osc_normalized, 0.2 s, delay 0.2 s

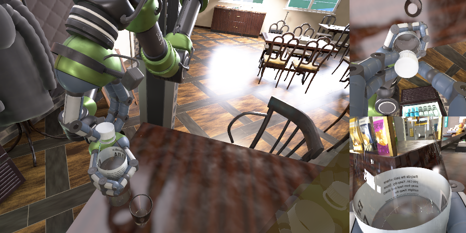R 751 223 1214, 79 62 -1, 62 -79 0, 0, tips 0 -5 141, 12 3 143, -12 3 142. L 715 192 1327, 0 1 -100, 96 -28 0, 22, tips 0 20 144, 12 -19 146, -12 -19 146. Camera 921 364 1546, -78 -17 -60, -27 96 8

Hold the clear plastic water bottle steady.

[0.001, 0.000, 0.008, -0.003, 0.004, -0.002, 1.00, 0.000, 0.000, 0.000, 0.000, 0.000, 0.000, 0.000, 0.000, 0.000, -0.002, 0.000, 0.024, 0.000, 0.000, 0.000, 0.90, 0.000, 0.000, 0.000, 0.000, 0.000, 0.000, 0.000, 0.000, 0.000]
